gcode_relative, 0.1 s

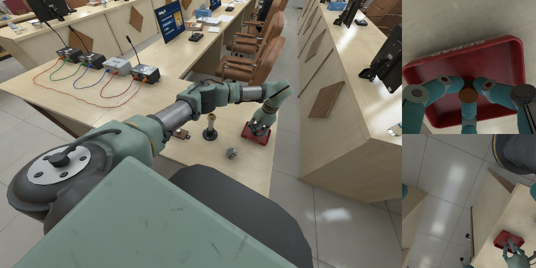R 380 -347 358, 0 0 -100, 0 100 0, 142, tips 0 -82 147, 71 41 147, -71 41 147. L 581 8 33, 0 0 -100, -30 95 0, 16, tips 0 14 147, 13 -8 147, -16 -9 147. Base. Head 31 54. Camera 89 36 573, 50 31 -81, 52 -86 0

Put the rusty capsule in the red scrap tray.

T2 G91 G1 X0.0 Y0.0 Z0.0 A0.0 B0.0 C0.0 S14.5
T2 M100 (thumb) 0.0 6.6 2.5
T2 M100 (index) 8.6 -4.0 4.0
T2 M100 (middle) -8.5 -4.0 4.0
